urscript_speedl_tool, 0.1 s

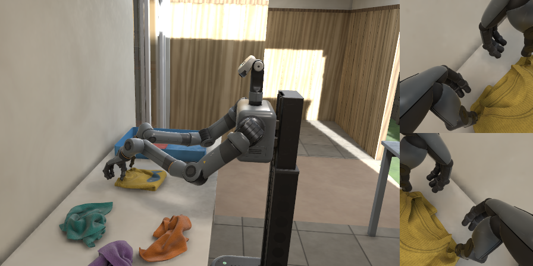R -385 751 1762, -6 100 -2, -98 -6 -18, 39, tips 17 19 123, 26 74 125, 6 75 125, -15 75 121. L -401 754 1618, -5 100 2, 93 6 -37, 40, tips 16 -18 123, 26 -74 125, 6 -75 125, -15 -75 121. Base. Camera 1605, 1 30 95, 100 -3 0

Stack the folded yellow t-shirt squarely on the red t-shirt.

speedl(in_tool([-0.023, -0.033, -0.077, 0.24, -0.07, 0.10]), a=5) # right
rq_move(127) # right
set_thumb([0.000, -0.033, 0.000]) # right
set_index([0.012, 0.034, 0.000]) # right
set_middle([0.000, 0.031, 0.000]) # right
set_ring([-0.012, 0.034, 0.000]) # right
speedl(in_tool([-0.018, 0.014, -0.070, -0.18, -0.06, -0.10]), a=5) # left
rq_move(126) # left
set_thumb([-0.007, 0.029, 0.000]) # left
set_index([0.012, -0.034, 0.000]) # left
set_middle([0.000, -0.029, 0.000]) # left
set_ring([-0.003, -0.029, 0.000]) # left
set_base([0.000, 0.000, 0.00])
